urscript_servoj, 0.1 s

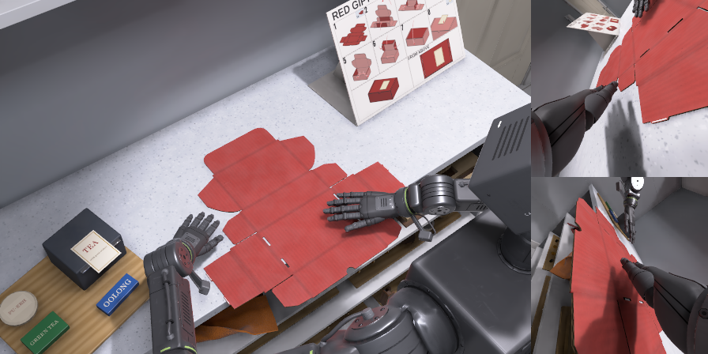R joints 7 48 -46 121 24 -35 3, 413 -106 839, 32 10 -94, 56 78 27, 25, tips 47 87 63, 22 120 81, 3 129 86, -15 122 82, -34 104 71. L joints 34 53 -48 89 83 -42 -52, 551 250 861, 25 0 -97, -47 88 -12, 25, tips 46 -87 63, 23 -120 81, 4 -128 86, -15 -122 82, -33 -102 74. Torso joints 771. Base. Camera -92 536 2021, 49 -36 -79, -59 -81 1
servoj([0.1277, 0.8426, -0.7946, 2.1104, 0.4167, -0.6102, 0.0503]) # right
rq_move(176) # right
set_thumb([0.047, 0.087, 0.063]) # right
set_index([0.022, 0.120, 0.081]) # right
set_middle([0.003, 0.129, 0.086]) # right
set_ring([-0.015, 0.122, 0.082]) # right
set_little([-0.034, 0.104, 0.071]) # right
servoj([0.5967, 0.9212, -0.8339, 1.5465, 1.4548, -0.7321, -0.9052]) # left
rq_move(176) # left
set_thumb([0.046, -0.087, 0.063]) # left
set_index([0.023, -0.120, 0.081]) # left
set_middle([0.004, -0.128, 0.086]) # left
set_ring([-0.015, -0.122, 0.082]) # left
set_little([-0.033, -0.102, 0.074]) # left
set_torso([0.771])
set_base([0.000, 0.000, 0.0000])

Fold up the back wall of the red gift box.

servoj([0.1306, 0.7898, -0.8342, 2.0533, 0.3659, -0.5523, -0.0041]) # right
rq_move(174) # right
set_index([0.022, 0.120, 0.082]) # right
set_middle([0.003, 0.129, 0.085]) # right
set_little([-0.034, 0.105, 0.070]) # right
servoj([0.7396, 0.7611, -0.8140, 1.2071, 1.6082, -0.8747, -1.3419]) # left
rq_move(177) # left
set_thumb([0.047, -0.087, 0.063]) # left
set_index([0.022, -0.120, 0.082]) # left
set_ring([-0.015, -0.121, 0.082]) # left
set_little([-0.033, -0.102, 0.073]) # left
set_base([0.000, 0.000, 0.0002])
